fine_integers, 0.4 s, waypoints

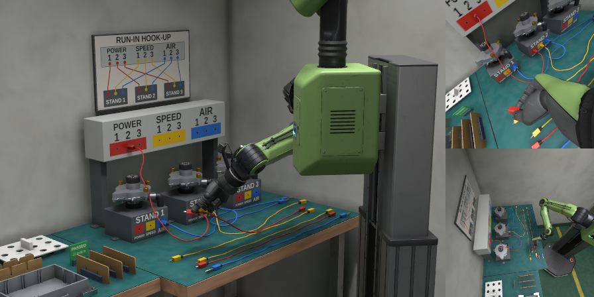R 356 -333 142, 75 29 -60, -1 -90 -44, 2, tips 16 35 124, 16 58 125, 7 45 63, -10 44 56. Base. Camera 419 1584 733, -7 -97 -21, -100 8 -1
35574,-33324,14227,-24817,2629,-11099,152,1604,3507,12432,1649,5781,12530,676,4538,6284,-999,4370,5553,0,0,0

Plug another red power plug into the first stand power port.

35498,-33447,14294,-24809,2630,-11109,52,1825,4865,12008,1830,4516,12052,673,4543,6281,-998,4378,5556,0,0,-1507
